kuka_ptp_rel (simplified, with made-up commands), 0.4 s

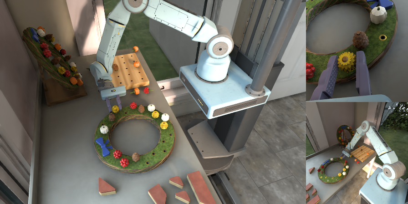R joints 23 59 19 99 39 69 14, 583 83 54, 0 90 -43, 100 0 0, 29. Torso joints 512. Base. Camera 644 758 724, -25 -68 -69, -94 34 0

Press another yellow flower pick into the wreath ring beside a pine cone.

PTP_REL {A1 -0.11, A2 1.26, A3 -0.12, A4 -0.57, A5 0.13, A6 -0.41, A7 -0.49}
GRIP(0.4)
